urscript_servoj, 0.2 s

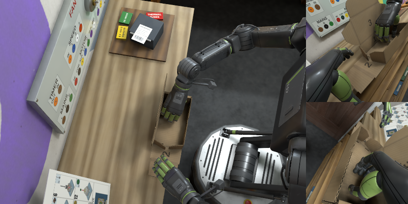R joints 40 19 -57 95 60 -68 -37, 426 29 818, 11 0 -99, 1 100 0, 30, tips 15 23 124, 21 66 124, 4 70 125, -13 70 121, -28 72 109. L joints -25 39 16 123 75 -53 -19, 355 265 857, 14 -38 -92, -88 38 -29, 96, tips 14 26 114, 21 -121 115, 4 -121 116, -12 -122 112, -28 -117 93. Torso joints 433. Base. Camera 378 484 1973, 12 -38 -92, -95 -31 1
servoj([0.7061, 0.3384, -0.9873, 1.6566, 1.0492, -1.1886, -0.6464]) # right
rq_move(174) # right
set_thumb([0.015, 0.023, 0.124]) # right
set_index([0.021, 0.066, 0.124]) # right
set_middle([0.004, 0.070, 0.125]) # right
set_ring([-0.013, 0.070, 0.121]) # right
set_little([-0.028, 0.072, 0.109]) # right
servoj([-0.4327, 0.6818, 0.2878, 2.1472, 1.3018, -0.9279, -0.3344]) # left
rq_move(0) # left
set_thumb([0.014, 0.026, 0.114]) # left
set_index([0.021, -0.121, 0.115]) # left
set_middle([0.004, -0.121, 0.116]) # left
set_ring([-0.012, -0.122, 0.112]) # left
set_little([-0.028, -0.117, 0.093]) # left
set_torso([0.433])
set_base([0.000, 0.000, 0.0000])

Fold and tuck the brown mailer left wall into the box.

servoj([0.6926, 0.3399, -0.9940, 1.6358, 1.0468, -1.1743, -0.6651]) # right
rq_move(173) # right
set_thumb([0.015, 0.025, 0.125]) # right
set_index([0.021, 0.070, 0.126]) # right
set_middle([0.004, 0.070, 0.126]) # right
set_ring([-0.013, 0.069, 0.121]) # right
servoj([-0.7121, 0.6081, 0.4110, 2.1879, 1.4524, -0.8536, -0.7853]) # left
set_thumb([0.015, 0.027, 0.114]) # left
set_little([-0.029, -0.118, 0.091]) # left
set_torso([0.432])
set_base([0.000, 0.000, 0.0001])
